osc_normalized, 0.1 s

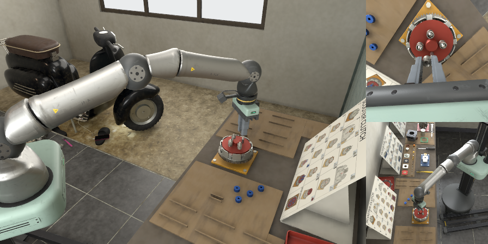R 761 3 918, -1 -1 -100, 8 100 -1, 16. Base. Camera 289 -691 1506, 28 78 -56, 94 -35 -3

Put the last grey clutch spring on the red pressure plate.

[0.012, 0.006, -0.015, 0.000, 0.000, 0.000, 0.83, 0.000, 0.000, 0.000]
